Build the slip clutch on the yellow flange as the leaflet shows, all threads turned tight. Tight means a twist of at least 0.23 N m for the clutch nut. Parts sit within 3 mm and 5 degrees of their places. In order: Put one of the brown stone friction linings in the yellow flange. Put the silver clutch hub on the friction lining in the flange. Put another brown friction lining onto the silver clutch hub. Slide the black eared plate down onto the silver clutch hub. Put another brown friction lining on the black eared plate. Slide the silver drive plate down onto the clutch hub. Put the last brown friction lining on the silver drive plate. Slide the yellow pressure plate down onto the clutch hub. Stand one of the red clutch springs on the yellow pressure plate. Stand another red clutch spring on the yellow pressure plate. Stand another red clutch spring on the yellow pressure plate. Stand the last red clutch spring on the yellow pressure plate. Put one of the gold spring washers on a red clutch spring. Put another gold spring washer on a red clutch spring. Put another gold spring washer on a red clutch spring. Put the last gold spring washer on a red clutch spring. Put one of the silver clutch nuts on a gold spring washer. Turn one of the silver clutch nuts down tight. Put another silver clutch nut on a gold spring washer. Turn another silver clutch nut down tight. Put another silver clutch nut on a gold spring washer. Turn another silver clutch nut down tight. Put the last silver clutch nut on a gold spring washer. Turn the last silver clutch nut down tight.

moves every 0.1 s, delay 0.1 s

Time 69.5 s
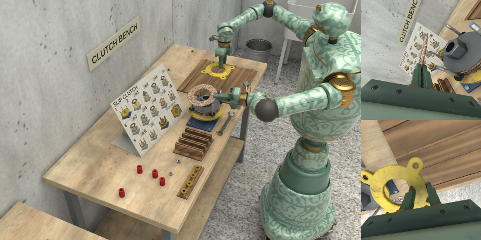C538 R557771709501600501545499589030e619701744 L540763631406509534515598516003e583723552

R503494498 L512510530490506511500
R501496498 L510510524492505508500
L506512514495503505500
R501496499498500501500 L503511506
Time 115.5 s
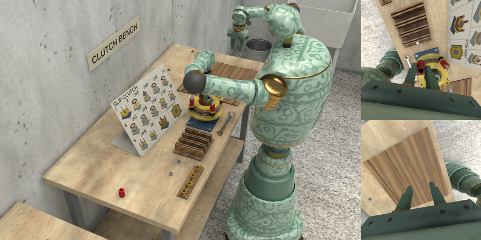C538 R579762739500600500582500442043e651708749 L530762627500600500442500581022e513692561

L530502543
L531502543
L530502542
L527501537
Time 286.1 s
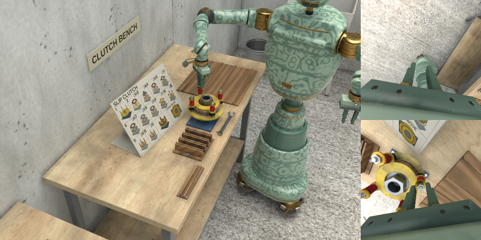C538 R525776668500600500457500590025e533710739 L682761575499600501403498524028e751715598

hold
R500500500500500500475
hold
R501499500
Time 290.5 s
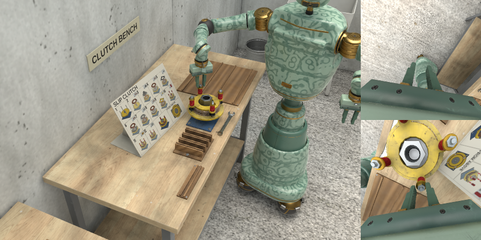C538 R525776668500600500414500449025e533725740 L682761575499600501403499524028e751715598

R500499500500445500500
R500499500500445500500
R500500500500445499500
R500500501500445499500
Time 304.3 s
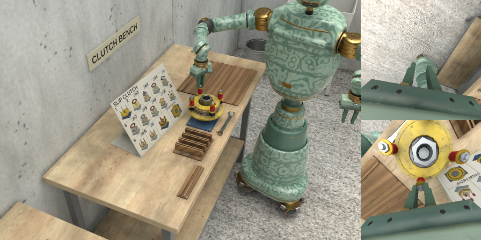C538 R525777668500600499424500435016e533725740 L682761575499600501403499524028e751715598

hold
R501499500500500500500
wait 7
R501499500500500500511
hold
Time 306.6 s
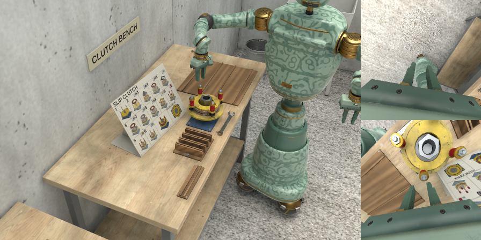C538 R525768676500600499431499428030e534720749 L682761575499600501403498524028e751715598

R498505552500481500500
R499509554500479499500
R498511555500479499500
R498512554500479500500
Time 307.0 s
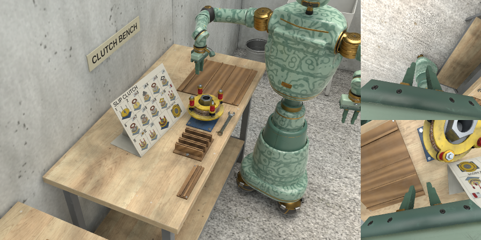C538 R524772699500600499455499411030e540717770 L682761575499600501403498524028e751715598

R498513554501479500500
R499513554501480500500
R499513554500480500500
R498512555500479500500
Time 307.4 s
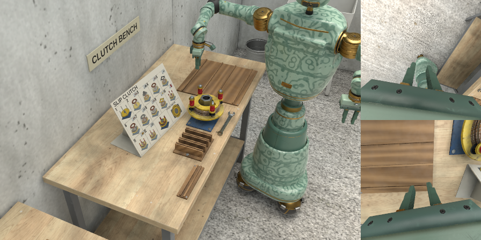C538 R523777722500600499484499401030e551711788 L682761575499600501403498524028e751715598

R498512555500479500500e530486529
R498513555500479500500e531487527
R498513554500480500500e529487522
R498512555501479500500e528486519
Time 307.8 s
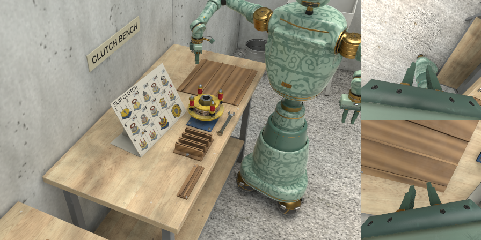C538 R522783745501600499515499401030e564705800 L682761575499600501403498524028e751715598

R499512554501479500500e525488515
R499512554500479500500e522490512
R498513554500479500500e521492511
R498513554500479501500e518495509
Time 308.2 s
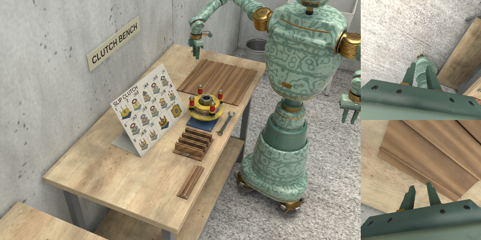C538 R522789768501600499544499410030e574700806 L682761575498600501403498524028e751715598

R498512554500479501500e515497507
R498512554501479500500e513499506
R498513554501479500500
R498512554500479500500
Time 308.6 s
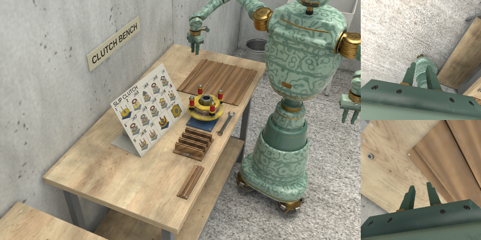C538 R521794791500600499569499428030e580700808 L682761575499600501403498524028e751715598

R498512554500479501500
R498513555501479501500
R499512553501479500500e500515502
R498512552501479500500e498519501
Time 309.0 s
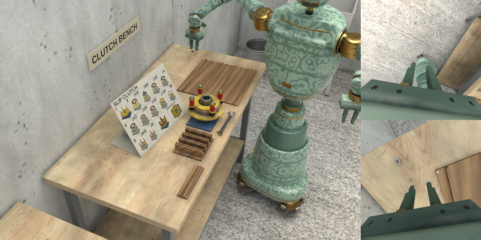C538 R520800814500600499588500452030e580705809 L682761575499600501403498524028e751715598

R498512547500481500500
R499514538500485500500
R499515526501489500500
R499515514501494500500
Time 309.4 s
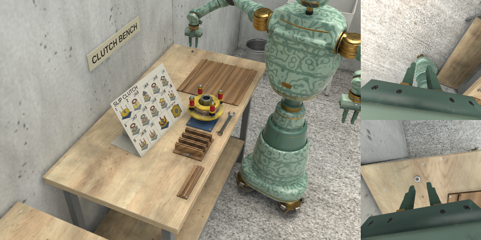C538 R520806831500600499596500472030e577713808 L682761575499600501403498524028e751715598

R499513505
R500508501
hold
hold
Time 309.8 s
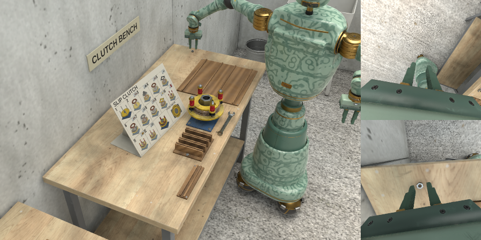C538 R519809832500600500597500474030e576716807 L682761575499600501403498524028e751715598

hold
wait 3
R499502499500499501500
R498504498
R497508498500499500500
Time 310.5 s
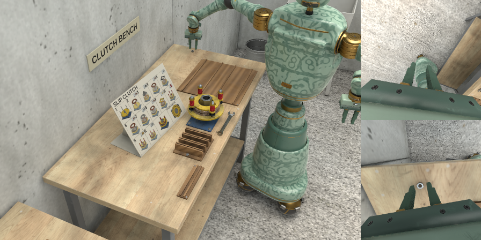C538 R519810832499600500597501475030e576717807 L682761575499600501403498524028e751715598

R497511498
R498510498
R499507499
R500503500
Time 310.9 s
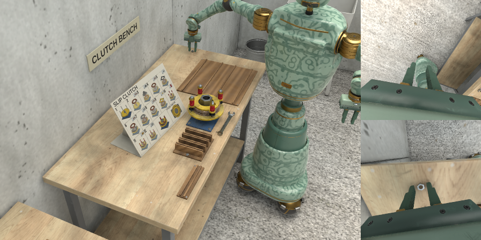C538 R518814831500600500597500475030e574720806 L682761575499600501403499524028e751715598

hold
hold
R500500500500500500470
hold
hold
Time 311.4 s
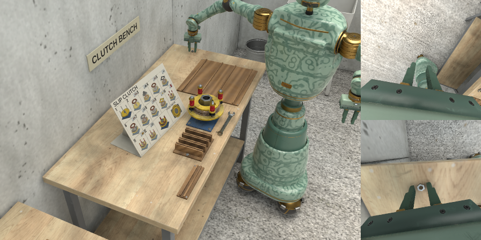C538 R518814831500600500597500475016e574720806 L682761575499600501403498524028e751715598

hold
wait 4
R501494500
R501486499
R501474497500499500500
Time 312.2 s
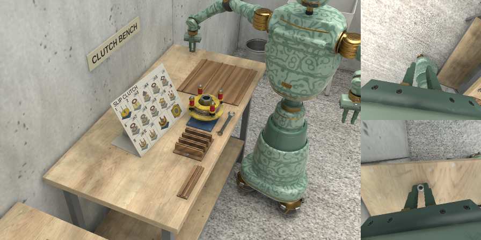C538 R518813831500600500597500475016e574717807 L682761575499600501403499524028e751715598

R501466492500497500500
R503465480500494500500e517472507
R504470467499490500500
R505478457499486500500
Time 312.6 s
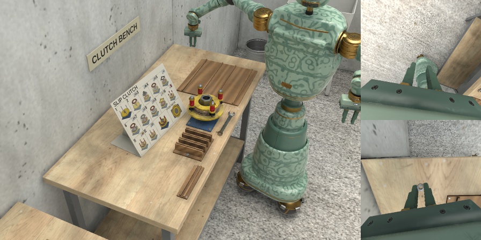C538 R519800825499600501598501482016e580706809 L682761575499600500403499524028e751715598

R506485450499484500500
R506489446500483500500
R506489446500483499500e501488498
R506489445499483499500
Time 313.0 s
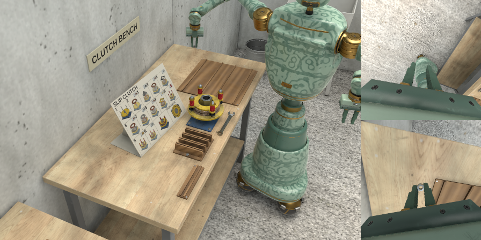C538 R521793804499600501600501505016e582698809 L682761575499600501403499524028e751715598

R506489445499483500500
R506489446499483500500
R506489446499484499500
R506489447500484499500e487500494
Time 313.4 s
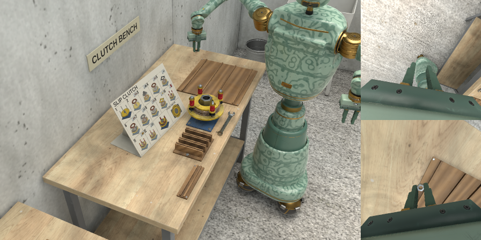C538 R524788781499600500596501530016e579695807 L682761575499600500403499524028e751715598

R506489447500483500500
R506488447499483500500
R506488446499483500500
R506489447500484500500
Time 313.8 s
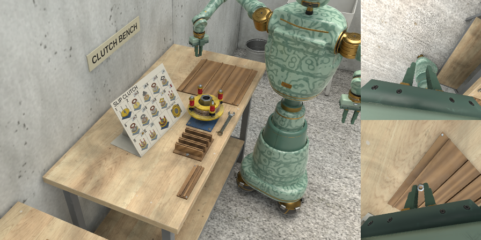C538 R526783758500600500585500552016e572696803 L682761575499600501403499524028e751715598

R506489447500483500500
R506489446500483499500e471517483
R506489447499483499500e470521480
R505488446499483500500e469523476
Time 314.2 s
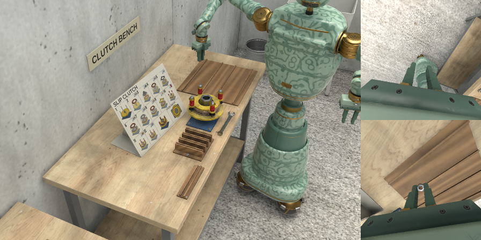C538 R529779735500600500570500572016e559702795 L682761575499600501403499524028e751715598

R506488447500484500500
R507489446500483500500
R506489446500483500500
R505489447500483500500
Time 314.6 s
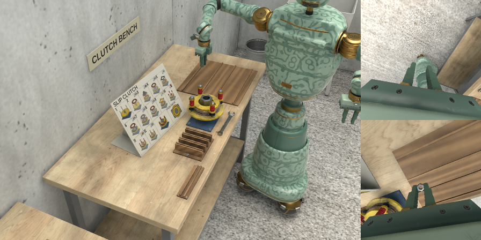C538 R531774713500600500550500587016e546714781 L682761575499600501403499524028e751715598

R506489447499483500500
R507489446499483500500
R507490446500483500500e482513445
R506493446500483500500
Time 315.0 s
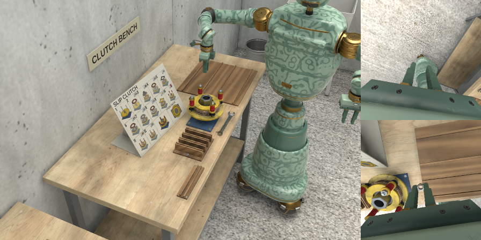C538 R534769690501600500527500596016e536724759 L682761575499600500403499524028e751715598

R506496446500484501500
R506500446499484501500
R506501445499483500500
R506502446499483500500
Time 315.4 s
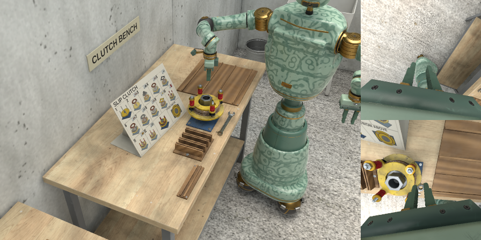C538 R536768667500600500503500600016e533725735 L682761575499600501403499524028e751715598

R506502446499483500500
R506502448499484500500
R505502449499484500500
R504502457499487501500
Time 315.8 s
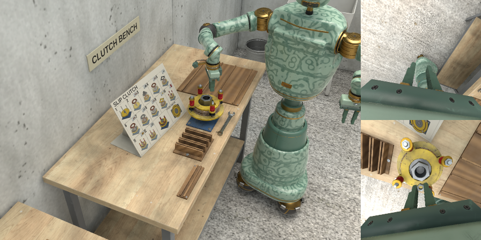C538 R539769644501600501478500598016e537723713 L682761575499600501403499524028e751715598

R504502466499490501500
R502505479499493500500
R500506490499496500500
R500505497
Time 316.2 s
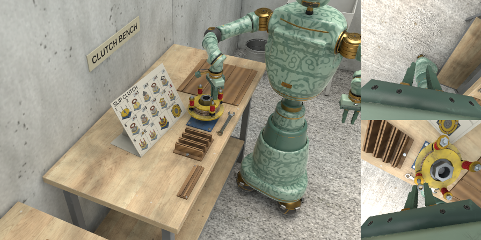C538 R540770631500600500465500594016e541722703 L682761575499600501403499524028e751715598

hold
hold
hold
hold
hold
